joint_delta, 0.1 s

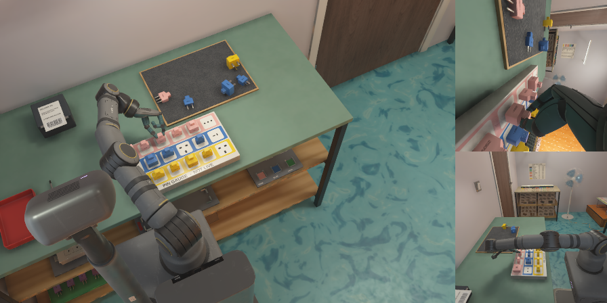R joints -21 72 -44 49 -4 102 62, 486 -83 74, -71 -3 -70, 4 -100 1, 3, tips 12 27 104, 13 51 105, 5 34 54. Torso joints 486. Base. Camera -435 50 1415, 48 -20 -85, -43 -90 -3

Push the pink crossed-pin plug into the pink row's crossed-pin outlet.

R501513506499507491510497t505531485i507469482m500500500 B500500500
